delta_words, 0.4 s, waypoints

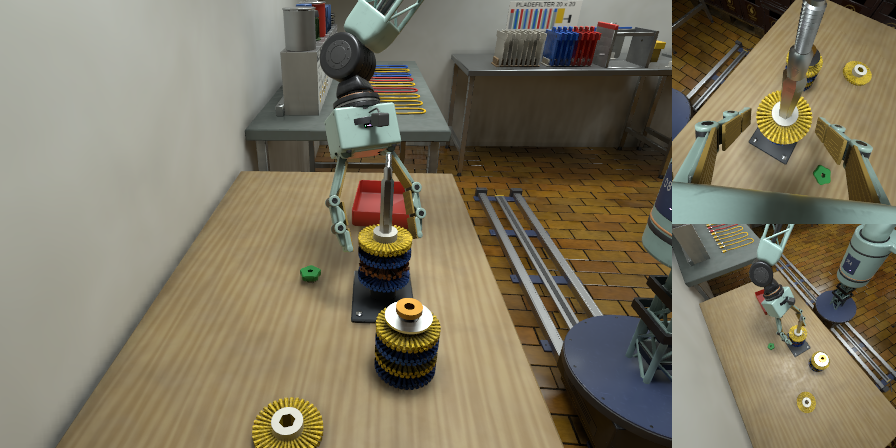R 79 426 714, 17 85 -50, -95 0 -32, 125. Camera 561, -1 49 87, 100 2 0

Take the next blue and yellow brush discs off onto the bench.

R right 2 down 3 near 6 tipaway 0 close 40
